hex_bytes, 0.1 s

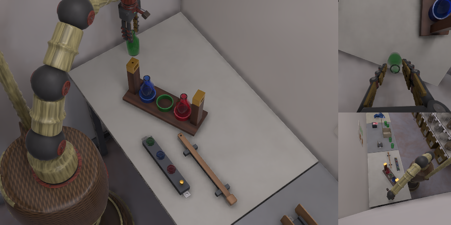R -139 1622 1306, 0 100 0, -51 0 -86, 48. Base. Camera 1756, 1 87 49, 100 -1 0

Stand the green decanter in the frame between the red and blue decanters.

800800800800800800DC0800800800
